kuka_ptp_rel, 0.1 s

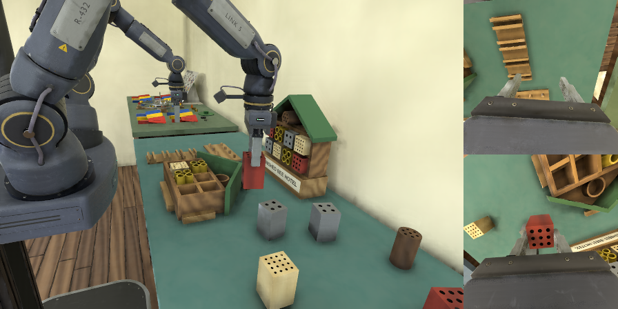R joints -9 34 -10 92 -18 56 30, 503 -222 972, 1 0 -100, 32 95 0, 50. L joints 37 25 18 100 -33 53 -12, 425 393 938, 0 0 -100, 18 98 0, 80. Torso joints 542. Base. Camera 223 -758 1201, 36 87 -35, 93 -36 4

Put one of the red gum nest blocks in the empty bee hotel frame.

R: PTP_REL {A1 -2.18, A2 0.41, A3 1.87, A4 1.18, A5 -1.07, A6 0.00, A7 2.90}
R: GRIP(41.7)
